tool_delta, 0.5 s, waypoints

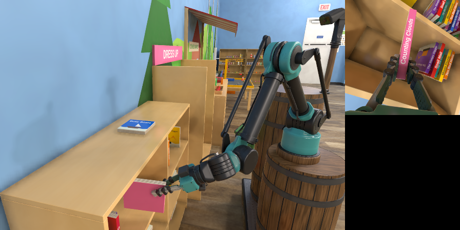R -53 496 660, -84 50 21, -11 23 -97, 17. Camera 1276, 0 30 95, 100 0 0

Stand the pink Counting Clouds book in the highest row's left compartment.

R477485570501511527483
